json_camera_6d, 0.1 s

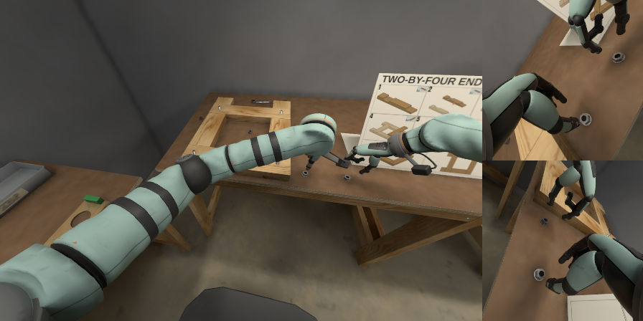R 363 24 516, 4 67 74, -77 -46 45, 19, tips 13 17 104, 13 61 105, 5 37 63. L 228 7 529, 4 68 73, -51 64 -57, 19, tips 13 -18 105, 13 -61 105, 5 -37 63. Base. Camera 463, -4 -68 -74
{"right": {"position": [0.363, 0.024, 0.516], "rotation": [-0.642, 0.582, -0.499, -0.766, -0.456, 0.453], "gripper": 0.019, "thumb": [0.013, 0.017, 0.104], "index": [0.013, 0.061, 0.105], "middle": [0.005, 0.037, 0.063]}, "left": {"position": [0.228, 0.007, 0.529], "rotation": [0.860, 0.349, -0.372, -0.508, 0.645, -0.571], "gripper": 0.019, "thumb": [0.013, -0.018, 0.105], "index": [0.013, -0.061, 0.105], "middle": [0.005, -0.037, 0.063]}, "base": [0.000, 0.000, 0.000]}

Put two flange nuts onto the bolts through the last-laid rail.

{"right": {"position": [0.363, 0.023, 0.516], "rotation": [-0.642, 0.582, -0.499, -0.766, -0.456, 0.453], "gripper": 0.019, "thumb": [0.012, 0.017, 0.104], "index": [0.012, 0.061, 0.105], "middle": [0.005, 0.037, 0.062]}, "left": {"position": [0.228, 0.011, 0.534], "rotation": [0.859, 0.348, -0.376, -0.510, 0.646, -0.568], "gripper": 0.019, "thumb": [0.013, -0.017, 0.105], "index": [0.012, -0.061, 0.105], "middle": [0.005, -0.037, 0.063]}, "base": [0.000, 0.000, 0.000]}
